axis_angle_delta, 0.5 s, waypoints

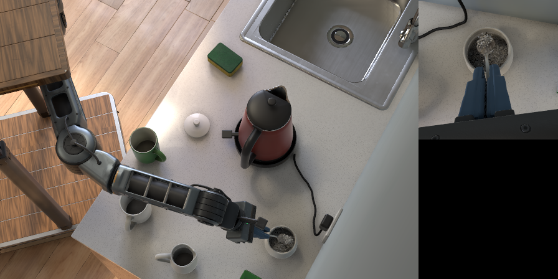R 744 -682 116, 55 -23 -80, -38 -93 1, 7. Camera 563 -1035 1777, 6 36 -93, 97 -25 -3

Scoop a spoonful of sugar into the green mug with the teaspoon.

position: -1.4 0.8 -0.5; rotation: -0.35 -0.94 0.02 17.2; gripper: 0.0
